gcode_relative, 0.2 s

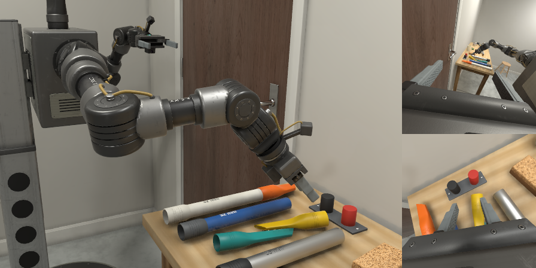R 464 -711 88, 63 -17 -76, -26 -97 0, 48. L 440 115 356, 15 -98 -10, -99 -15 1, 110. Camera -120 -1329 463, 43 85 -29, 89 -45 1

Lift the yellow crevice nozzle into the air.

G4 P0
